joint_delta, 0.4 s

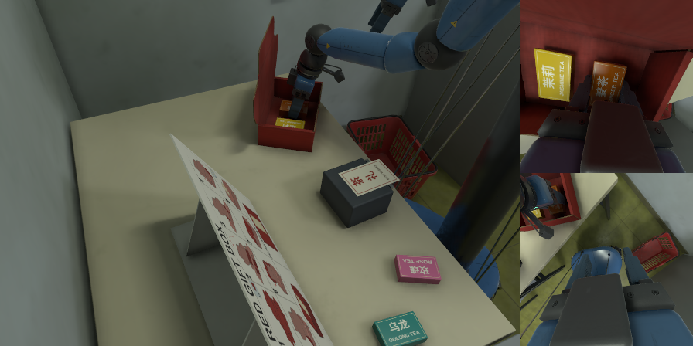R joints -6 -36 141 -2 -85 6, 289 -200 1008, 34 0 -94, 0 -100 0, 61. L joints -36 15 62 -8 -67 40, 477 -39 823, 22 0 -97, 2 -100 0, 51. Torso joints 824. Base. Camera 378 922 1537, 14 -68 -72, -98 -21 0

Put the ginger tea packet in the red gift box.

L500501496500503500512 B500500500
